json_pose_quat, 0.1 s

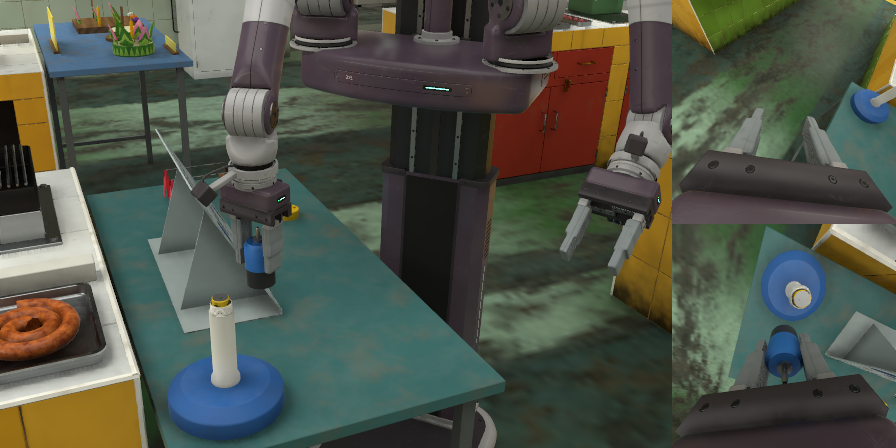R 524 -75 252, -2 1 -100, -17 -99 0, 43. L 421 381 308, 74 -20 -64, -26 -97 1, 56. Base. Camera 1381 435 766, -83 -37 -42, -41 91 1
{"right": {"position": [0.524, -0.075, 0.252], "rotation": [0.002, -0.996, 0.084, 0.011], "gripper": 0.043}, "left": {"position": [0.421, 0.381, 0.308], "rotation": [0.060, 0.900, -0.115, 0.417], "gripper": 0.056}, "base": [0.000, 0.000, 0.000]}

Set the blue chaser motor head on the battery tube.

{"right": {"position": [0.555, -0.108, 0.253], "rotation": [0.002, -0.999, 0.043, 0.007], "gripper": 0.034}}
